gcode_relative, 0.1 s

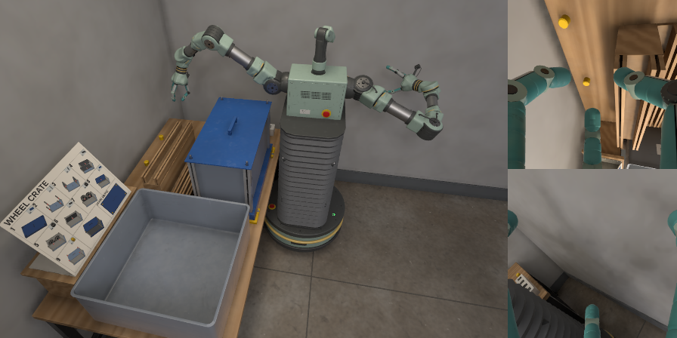R 332 -412 1002, 70 70 -13, 27 -43 -86, 142, tips 0 -82 146, 71 41 146, -71 41 146. L 72 784 926, -26 24 -94, 33 -89 -32, 48, tips 0 32 147, 28 -16 147, -28 -16 147. Base. Camera -1477 14 1892, 72 15 -68, 19 -98 -3

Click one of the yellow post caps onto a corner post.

T2 G91 G1 X-2.1 Y6.1 Z-2.2 A0.2 B1.7 C-3.9 S48.3
